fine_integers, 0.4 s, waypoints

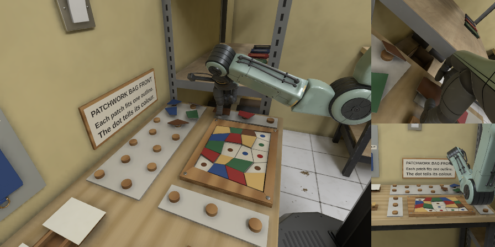R 471 -291 9, -5 -1 -100, -36 -93 3, 29, tips 22 23 128, 22 90 131, 8 52 90, -13 48 80. Base. Camera 606 403 384, 2 -85 -53, -100 1 -4
47133,-29100,888,30693,-5802,-730,2938,2185,2258,12835,2174,8983,13063,811,5229,8951,-1343,4811,7978,0,0,0

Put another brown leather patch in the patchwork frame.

47133,-29100,288,30778,-5677,-617,2366,2185,2758,12935,2174,8484,13063,812,5283,8898,-1341,4810,7989,1,0,15
